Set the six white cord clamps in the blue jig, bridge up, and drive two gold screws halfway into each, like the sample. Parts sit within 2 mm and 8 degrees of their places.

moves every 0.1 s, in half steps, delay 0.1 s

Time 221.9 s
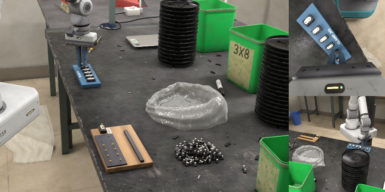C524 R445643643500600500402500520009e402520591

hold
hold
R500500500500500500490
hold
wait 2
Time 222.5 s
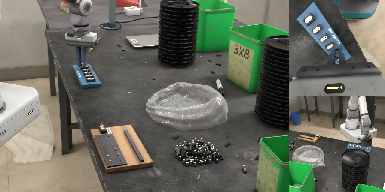C524 R444643643500600500402500520004e402520591

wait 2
R500502500
R500504500
R497504500500526500500
R496504502500570500500
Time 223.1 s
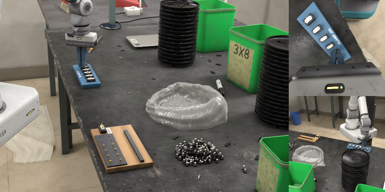C524 R444643643500600500404500526003e402520591

R496504502500602500500
R495504504500614500500
R496504505500616500500
R496504505499616502500
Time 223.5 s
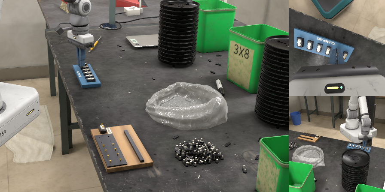C524 R443643644501600500450500586003e401520591

R498504506499616502500
R499504507500618500500
R501504506500618500500
R502504507500616500500
